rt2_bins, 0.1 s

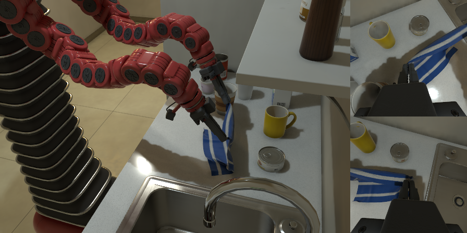R 790 -221 1056, 55 13 -82, 21 -98 -2, 2. L 761 -20 1055, 51 -15 -85, -30 -95 -1, 2. Camera 932 -993 1703, -28 76 -59, 95 32 -4

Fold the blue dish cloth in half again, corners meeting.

0 122 128 115 127 130 127 255 122 128 115 128 130 125 246
